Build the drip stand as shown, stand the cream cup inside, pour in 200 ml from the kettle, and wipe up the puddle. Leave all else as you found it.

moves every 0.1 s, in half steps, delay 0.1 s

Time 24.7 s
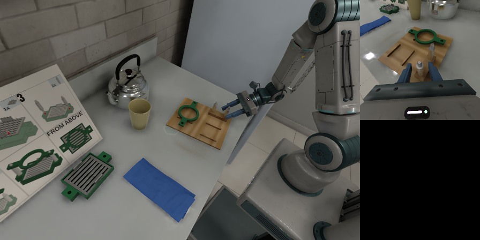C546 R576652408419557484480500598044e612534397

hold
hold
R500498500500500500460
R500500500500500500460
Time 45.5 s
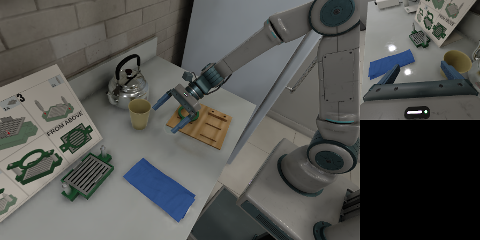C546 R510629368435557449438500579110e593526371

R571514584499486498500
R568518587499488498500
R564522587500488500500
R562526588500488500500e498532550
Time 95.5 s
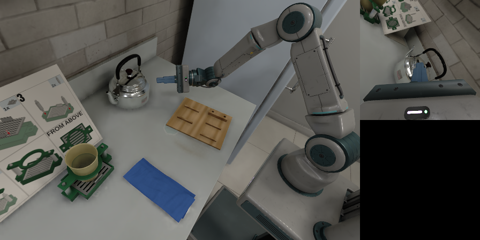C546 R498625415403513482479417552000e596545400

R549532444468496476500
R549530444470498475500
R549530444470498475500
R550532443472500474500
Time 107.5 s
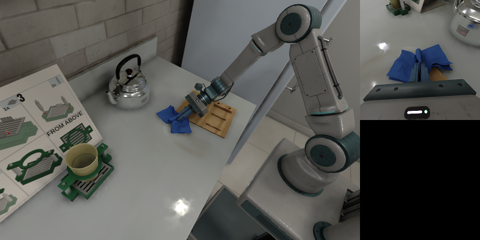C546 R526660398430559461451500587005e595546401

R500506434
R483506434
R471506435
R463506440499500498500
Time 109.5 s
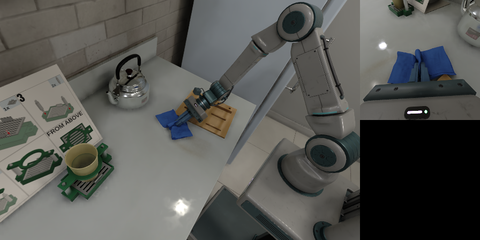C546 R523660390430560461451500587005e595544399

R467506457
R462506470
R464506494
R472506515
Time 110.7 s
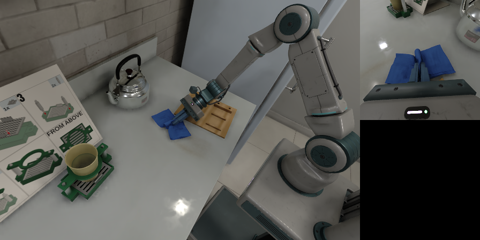C546 R519660393431560460450500587005e593546399

R501506502
hold
R499506498
R498504490502500499500
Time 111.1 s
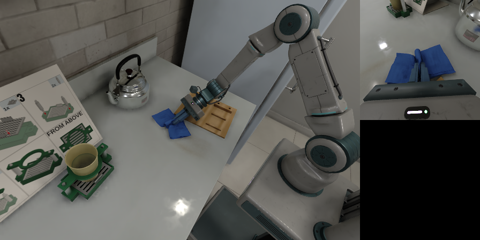C546 R520660393431560460450500587005e593546399

R497500478502498499500
R493498456500496500500
R491494435498494501500
R490494424498494501500
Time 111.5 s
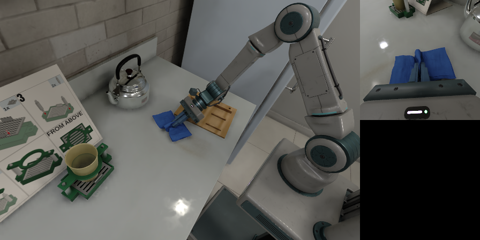C546 R519660387431560459449500586005e593545398

R490496416500492500500
R488498413500490500500
R488500413498490501500
R488500413498492501500
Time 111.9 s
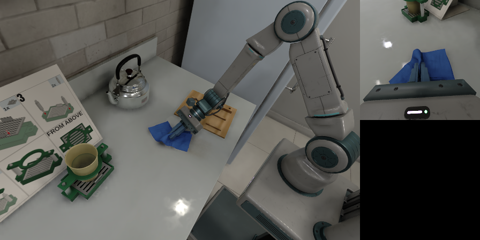C546 R516659370434560455443500582005e589543394

R488500410498492501500
R490500412500492503500
R490502412500490503500
R490502412498490501500
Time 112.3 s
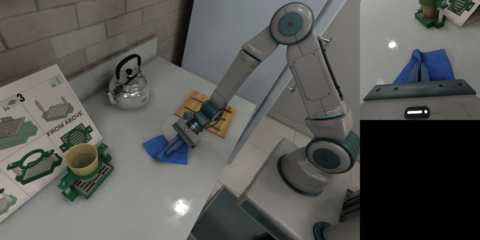C546 R514659351436559450439500579005e583543389

R490500412498492501500
R490500412498492501500
R490502412498490501500
R489502418498490501500
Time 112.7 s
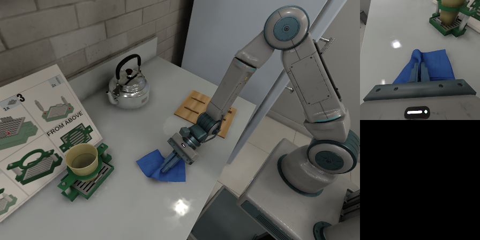C546 R512659333439558446433500575005e576544382

R490500426498492501500
R494500446
R496500463498498501500
hold
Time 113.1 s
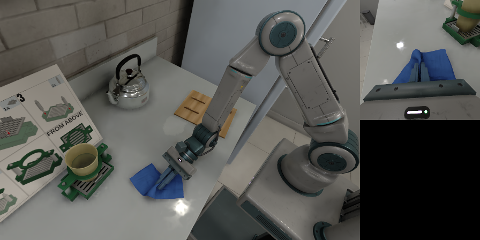C546 R510659319441557442430500571005e570545375

R499500496500498500500
hold
R500500500
R500500500500500500540
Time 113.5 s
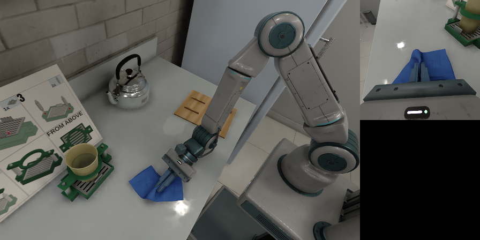C546 R510659318442557442429500571005e569545374

R500500500500500500540
R500500500500500500540
R500500500500500500513
hold
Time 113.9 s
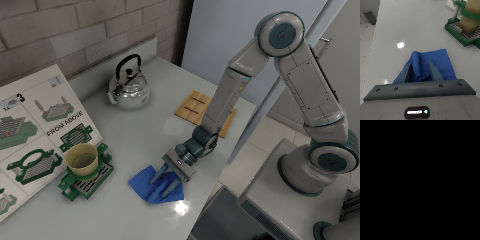C546 R510659317442557442429500571051e569545374

hold
hold
hold
hold
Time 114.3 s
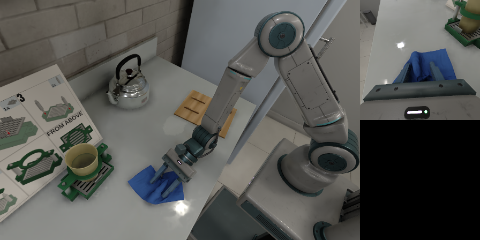C546 R510659317442557442429500571051e569545374

hold
hold
hold
hold
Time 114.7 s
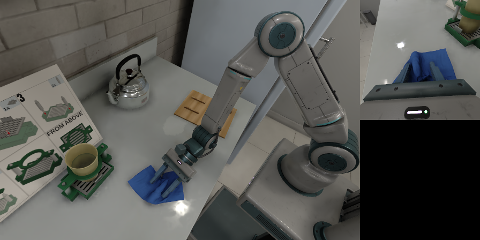C546 R510659317442557442429500571051e569545374

hold
hold
hold
hold
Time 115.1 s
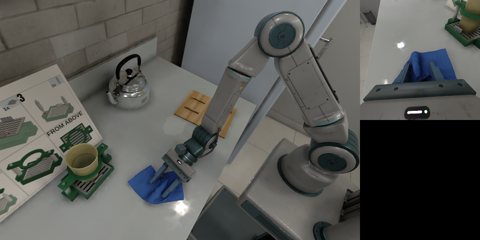C546 R510659317442557442429500571051e569545374

hold
hold
hold
hold
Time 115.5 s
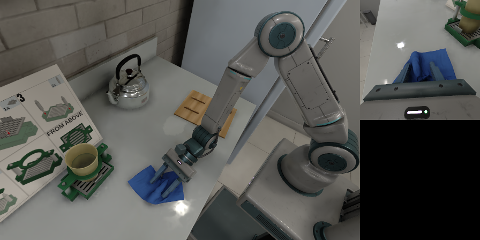C546 R510659317442557442429500571051e569545374

hold
hold
hold
hold
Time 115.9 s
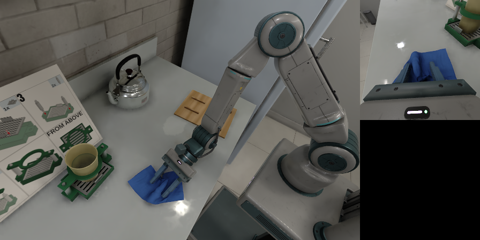C546 R510659317442557442429500571051e569545374

hold
hold
hold
hold
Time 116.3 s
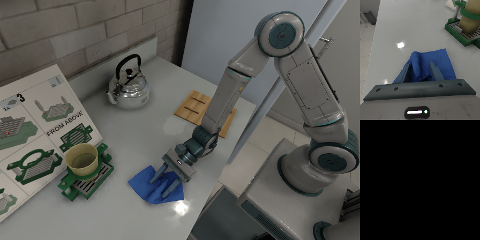C546 R510659317442557442429500571051e569545374

hold
hold
hold
hold
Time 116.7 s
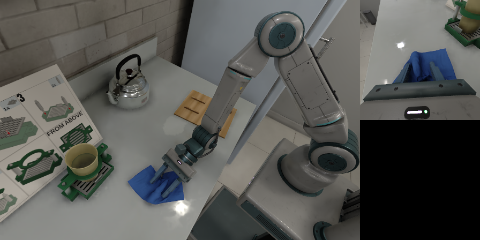C546 R510659317442557442429500571051e569545374

hold
hold
hold
hold
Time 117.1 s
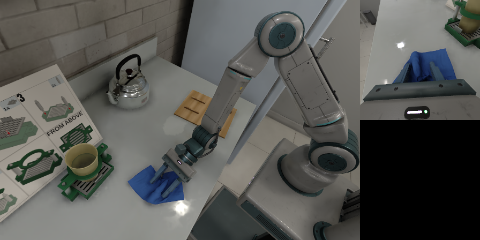C546 R510659317442557442429500571051e569545374

hold
hold
hold
hold
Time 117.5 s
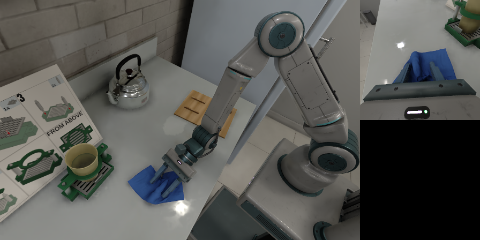C546 R510659317442557442429500571051e569545374

hold
hold
hold
hold
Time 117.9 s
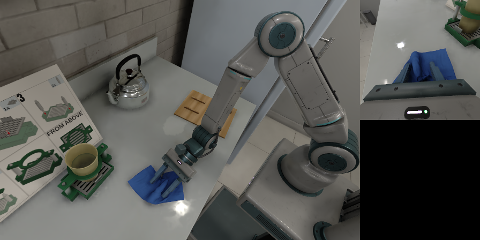C546 R510659317442557442429500571051e569545374

hold
hold
hold
hold
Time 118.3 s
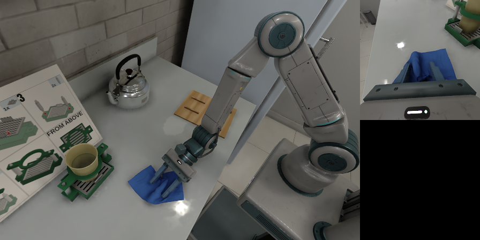C546 R510659317442557442429500571051e569545374

hold
R500498500
R500488500
R500472500
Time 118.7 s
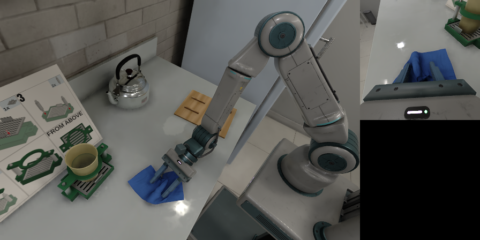C546 R510659317442557442429500571051e569545374

R502448503
R506434508500502500460
R513442530500506500460
R523462550500510500464
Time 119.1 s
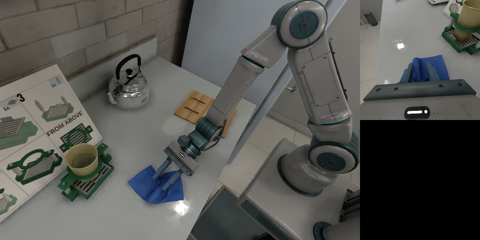C546 R511648319441557442430500571021e576538372

R534484576498514501500e547478525
R544498594498518501500e544488535
R549506605500520500500e545490537
R550506606500520500500
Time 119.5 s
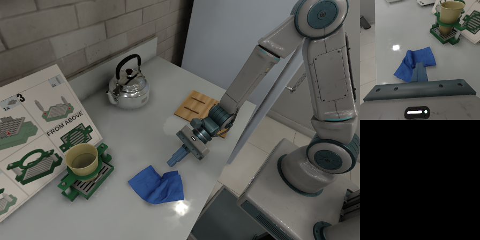C546 R519645336435556449439500579000e587532376

R550506606500520500500
R549506608500520500500
R548506606500522500500
R549506605500522500500
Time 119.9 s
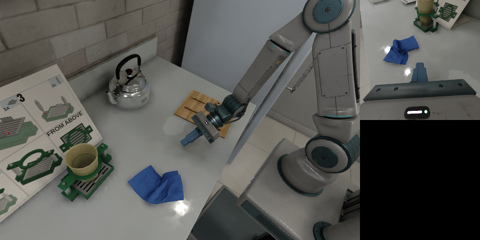C546 R529647358428556459451500587000e597530383

R552506605502520499500
R551506608500520500500
R550508606500520500500
R550508606500522500500
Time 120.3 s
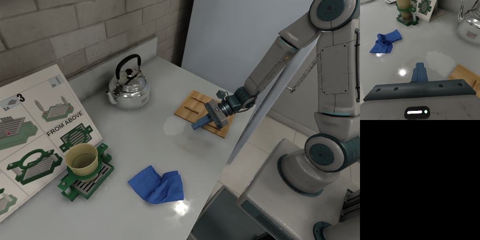C546 R540648381423556471465500594000e606530389

R550506606502522499500
R550504606500520500500
R550506606500520500500
R553506607500520500500
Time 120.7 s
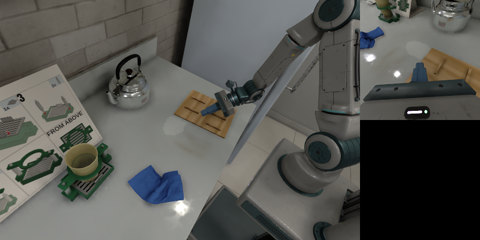C546 R550649403419556483480500598000e614532395

R553506607500522500500
R552506605500522500500e536516526
R552506605500520500500
R552506605502520499500
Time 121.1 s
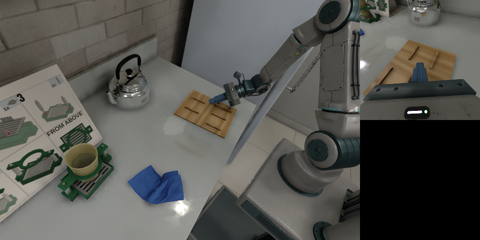C546 R562650426417556495495501600000e621535400

R546504597502520499500
R540504584500518500500
R531502561500512500500
R519502538500508500500
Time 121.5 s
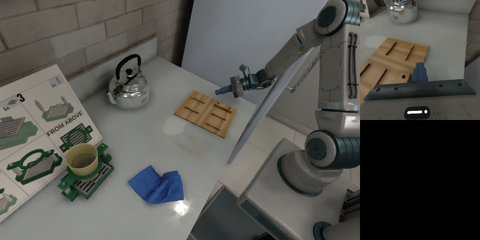C546 R571651445418556506508501600000e626539405

R507500517
hold
hold
R500500500
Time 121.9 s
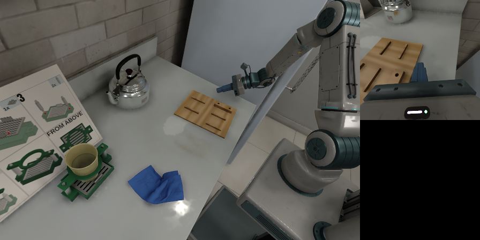C546 R573652449418556508510501599000e627540406

R500502500
R499510498
R499520498
R499534496
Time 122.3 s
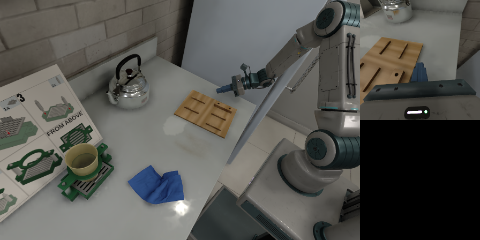C546 R573653448418556508510501599000e627540407

R497540492
R492530486
R489516478
R489506474
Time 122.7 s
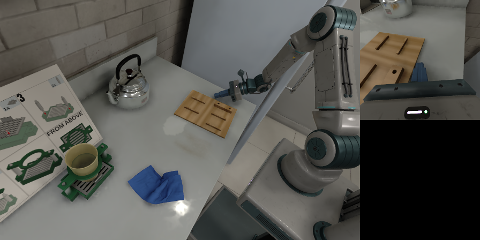C546 R572659447418556508511501599000e627545411

R487502470
R480500461
R473500448
R471500442
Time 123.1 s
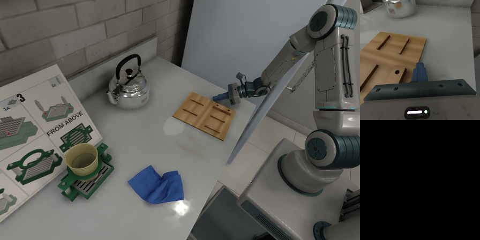C546 R568660440418556509511500599000e626544410

R474500445
R479500456
R485502469
R492502486
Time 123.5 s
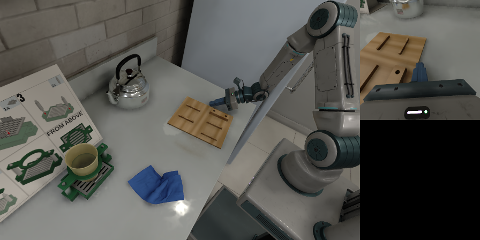C546 R564660430418556509511500599000e622542407

hold
R499500498
hold
hold
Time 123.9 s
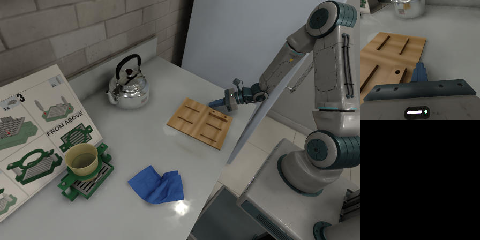C546 R563660429418556508511501599000e622542407

R500492503
R501482504
R505464507
R513448508500500500540
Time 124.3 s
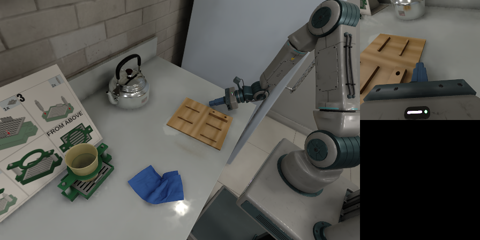C546 R563657429418556508510501599000e622540406

R525432507500500500540
R533426501500500500540
R535432497500500500540
R529444497500500500540
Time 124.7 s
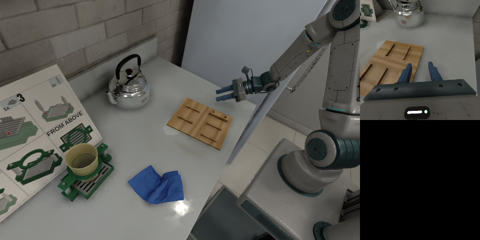C546 R569643430418557508510500599058e626530396

R519460499500500500517
R512476499
R506490498
hold
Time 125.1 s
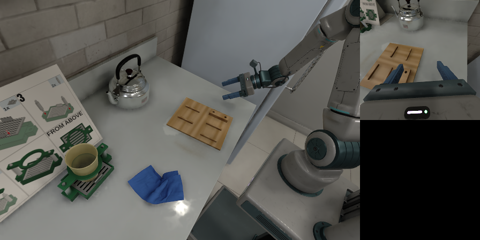C546 R573636429418557508510500599090e629524388

hold
hold
hold
hold
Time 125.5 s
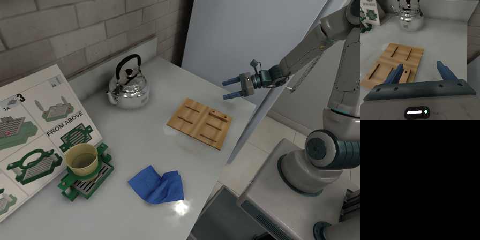C546 R573636429418557508510500599090e629524387

hold
hold
hold
hold
